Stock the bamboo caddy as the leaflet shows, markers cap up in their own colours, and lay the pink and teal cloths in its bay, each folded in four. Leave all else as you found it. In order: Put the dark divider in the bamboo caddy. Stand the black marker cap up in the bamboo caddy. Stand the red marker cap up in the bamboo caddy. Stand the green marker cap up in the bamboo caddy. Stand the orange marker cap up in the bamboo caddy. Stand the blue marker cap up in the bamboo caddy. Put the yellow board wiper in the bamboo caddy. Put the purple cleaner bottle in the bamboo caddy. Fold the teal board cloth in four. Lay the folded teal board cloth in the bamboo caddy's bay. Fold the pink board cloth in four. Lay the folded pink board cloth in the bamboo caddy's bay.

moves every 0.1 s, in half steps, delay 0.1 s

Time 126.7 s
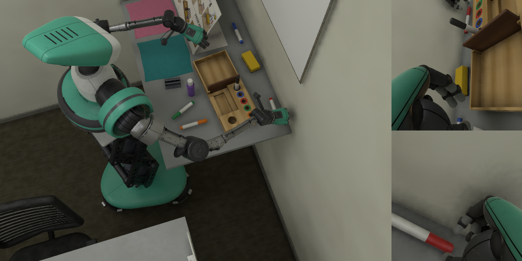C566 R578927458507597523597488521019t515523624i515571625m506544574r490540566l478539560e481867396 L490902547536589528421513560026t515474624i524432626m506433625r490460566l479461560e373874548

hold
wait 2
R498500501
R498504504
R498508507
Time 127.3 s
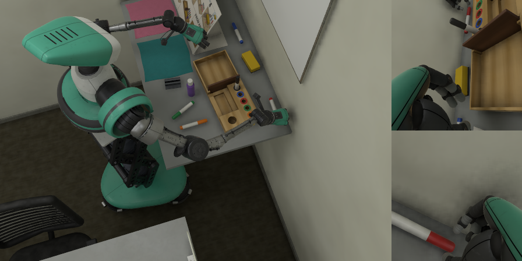C566 R578928458507597523597488521019t515523624i515571625m506544574r490540566l478539560e481867396 L490902547536589528421513560026t515474624i524432626m506433625r490460566l479461560e373874548

R498510507
R497510505
R497510503
R498512501
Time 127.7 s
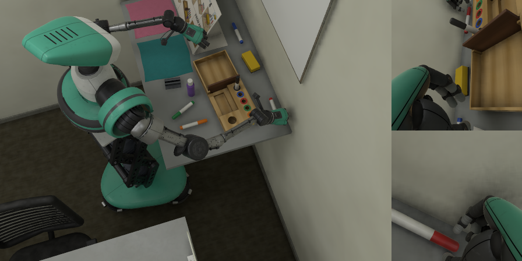C566 R578930459507597523597488521019t515523624i515571625m506544574r490540566l478539560e481868398 L490902547536589528421513560026t515474624i524432626m506433625r490460566l479461560e373874548

R498512501
R500512500
R500512500
R500512500
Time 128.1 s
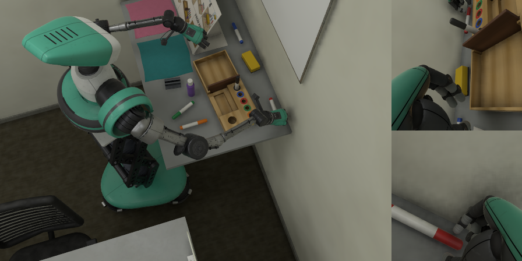C566 R578933459507597523597488521019t515523624i515571625m506544574r490540566l478539560e481868399 L490902547536589528421513560026t515474624i524432626m506433625r490460566l479461560e373874548

R500512500
R500512500
R498512501
R499500498t500500501
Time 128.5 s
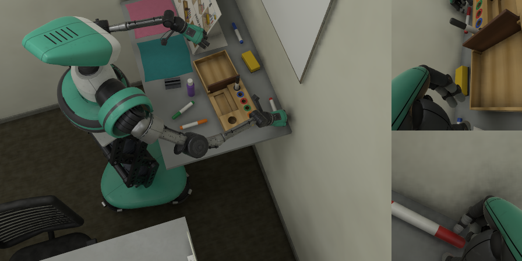C566 R578935460507597523597488521019t515523624i515571625m506544574r490540566l478539560e481869401 L490902547536589528421513560026t515474624i524432626m506433625r490460566l479461560e373874548

Rt500499501
hold
R501500502
hold
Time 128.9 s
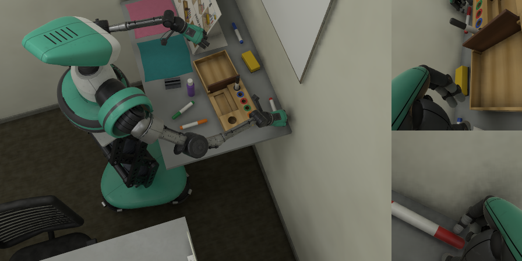C566 R578934459507597523597488521020t515523624i515571625m506544574r490540566l478539560e481869400 L490902547536589528421513560026t515474624i524432626m506433625r490460566l479461560e373874548

hold
R501500502t500505500i500496500
R506500501
R507500502t500505500i500496500
R507500502t500505500i500495500
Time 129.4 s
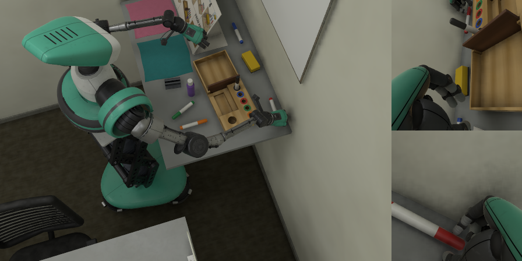C566 R579934460507597523597488521014t515527625i515568625m506544574r490540566l478539560e481868401 L490902547536589528421513560026t515474624i524432626m506433625r490460566l479461560e373874548

Rt500505500
R502500499t500504500i500495500
Rt500505500i500495500
Rt500505500i500495500
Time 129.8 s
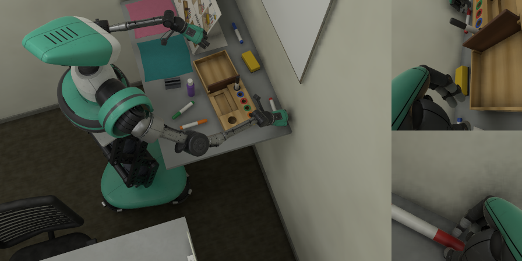C566 R579935460507597523597488521007t515532625i515563626m506544574r490540566l478539560e481868402 L490902547536589528421513560026t515474624i524432626m506433625r490460566l479461560e373874548

Rt500501499i500498499
Rt501509497i502490497m500500498r500500499l501500499
Rt502518493i503482493m500500497r500500497l501500497
Rt502524491i504477491
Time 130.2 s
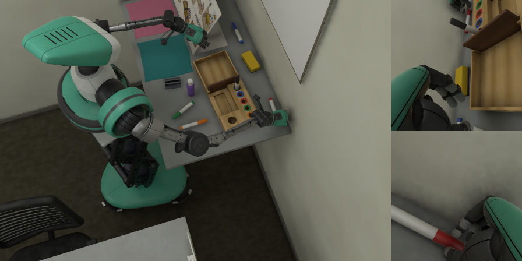C566 R579935460507597523597488521004t515533624i516561625m506544574r490540566l479539559e481868402 L490902547536589528421513560026t515474624i524432626m506433625r490460566l479461560e373874548

Rm500500497r500500497
Rt502524491i504478491m500500497r500500497l501501497
Rm500500497
Rt503524491m500500497r500500497
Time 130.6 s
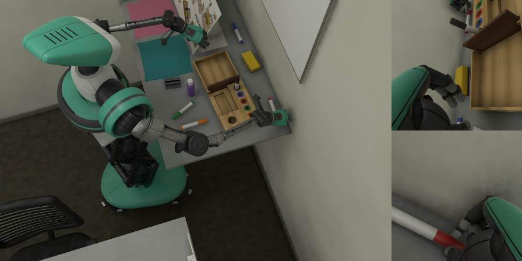C566 R579934460507597523597488521003t515534624i516560625m506544570r490540562l479539556e481868402 L490902547536589528421513560026t515474624i524432626m506433625r490460566l479461560e373874548

Rm500500497r500500497l500500498
hold
Rm500500497r500501497l500500498
Rl501498501
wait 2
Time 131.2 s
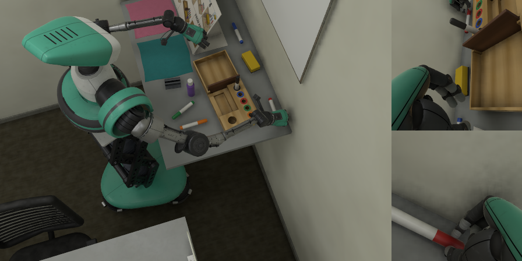C566 R579934460507597523597488521003t515534624i516560625m506544565r490541557l479539553e481868402 L490902547536589528421513560026t515474624i524432626m506433625r490460566l479461560e373874548

hold
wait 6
R500492500
R500482500
R500464500
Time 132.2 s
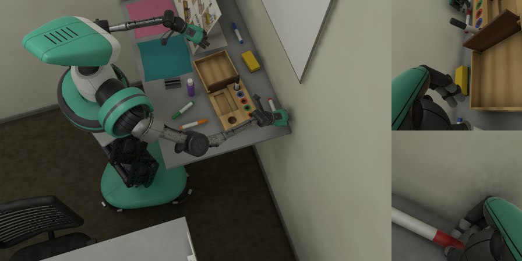C566 R579934460507597523597488521003t515534624i516560625m506544565r490541557l479538554e481868402 L490902547536589528421513560026t515474624i524432626m506433625r490460566l479461560e373874548

R500450500
R494436502497498497500
R489428506494494492500
R479430512490488485500
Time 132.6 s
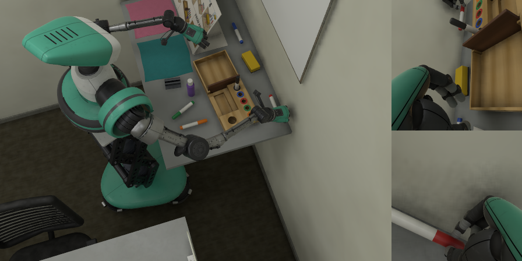C566 R579925460508597522597487522003t515534624i516560625m506544565r490541557l479538554e481867397 L490902547536589528421513560026t515474624i524432626m506433625r490460566l479461560e373874548

R471438516484480477500
R461452519478472469500
R458460521474468465500
R454468522473466460500
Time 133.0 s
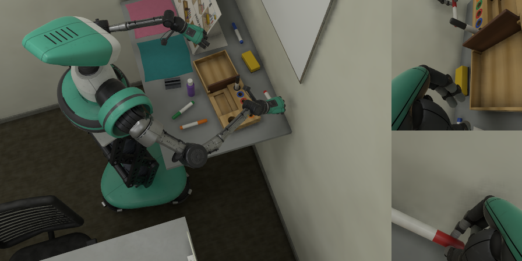C566 R573912463524597511589474538003t515534624i516560625m506544565r490541557l479538554e480866389 L490902547536589528421513560026t515474624i524432626m506433625r490460566l479461560e373874548

R454468522472466459500
R451472522472464459500
R454472522470464460500
R454472522470466460500
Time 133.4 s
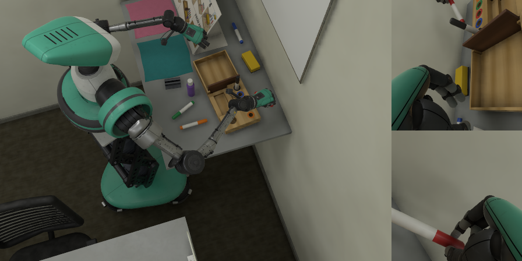C566 R564905467549587501567462564003t515534624i516560625m506544565r490541557l479538554e476865381 L490902547536589528421513561026t515474624i524432626m506433625r490460566l479461560e373874548

R455472521472466459500
R454472519472466459500e494482471
R454472519472464459500e499480473
R455472518470466460500
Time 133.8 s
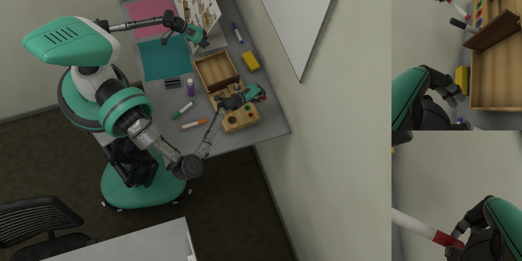C566 R556899471572569499538462584003t515534624i516560625m506544565r490541557l479538554e474863375 L490902547536589528421513560026t515474624i524432626m506433625r490460566l479461560e373874548

R455476518470466460500
R457474517472466459500
R457474517473464460500
R457474517473466460500
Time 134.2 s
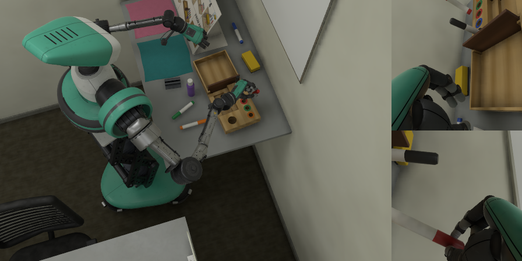C566 R548893474588546506507474596003t515534624i516560625m506544565r490541557l479538554e474860371 L490902547536589528421513561026t515474624i524432626m506433625r490460566l479461560e373874548

R457480517472468463500
R460494514476472468500
R467510514481478474500
R473526511488486482500
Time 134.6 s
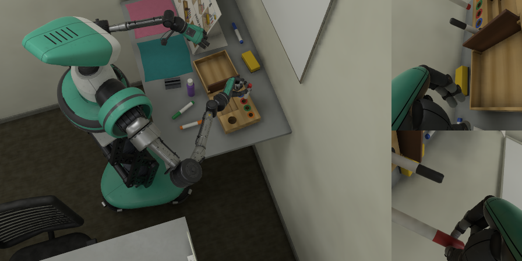C566 R540889478595526519483494598003t515534624i516560625m506544565r490541557l479538554e474856367 L490902547536589528421513560026t515474624i524432626m506433625r490460566l479461560e373874548

R484534508494492489500
R491532505497496497500
R496524501
hold
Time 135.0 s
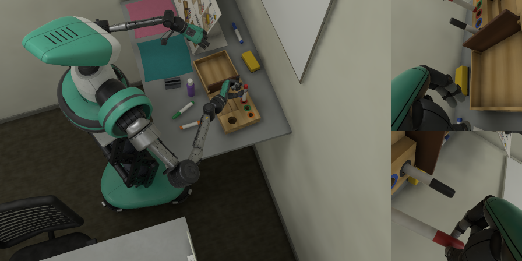C566 R537895480595520523477499597003t515534624i516560625m506544565r490541557l479538554e471860368 L490902547536589528421513560026t515474624i524432626m506433625r490460566l479461560e373874548

R500504500
hold
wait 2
R500500500
R500504500504500499500
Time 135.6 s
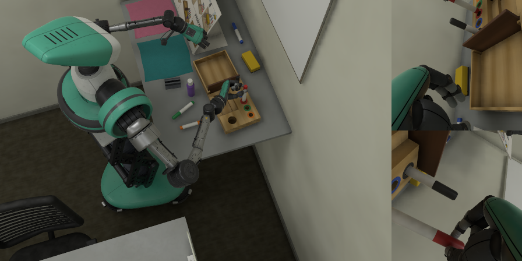C566 R537896480595521523477499597003t515534624i516560625m506544565r490541557l479538554e471861368 L490902547536589528421513560026t515474624i524432626m506433625r490460566l479461560e373874548

R500508500506500501500
R500510500
R500508500
R500510500
